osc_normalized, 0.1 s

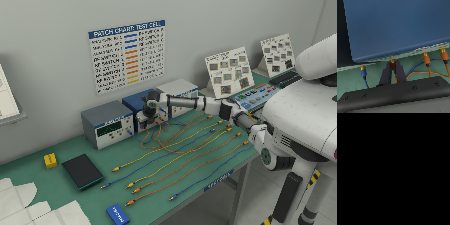R 934 116 852, 43 0 -90, 1 -100 0, 13. Base. Camera -66 755 1666, 66 -54 -52, -62 -78 2

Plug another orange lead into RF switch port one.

[-0.001, 0.005, -0.001, 0.000, 0.000, 0.000, 0.49, 0.000, 0.000, 0.000]
